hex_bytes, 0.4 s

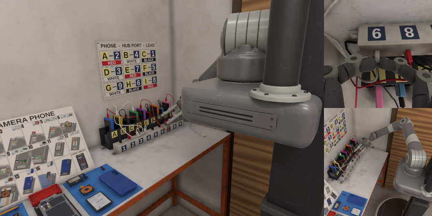R 82 424 1258, -45 80 39, -73 -8 -68, 1, tips 0 -15 157, 30 126 155, 0 10 159, -30 126 155. Base. Camera 1267, -1 27 96, 100 4 0

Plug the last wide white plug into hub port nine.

7D37FE7C6800800800FFF80076F84F8008008008008FA89F800800800800800800
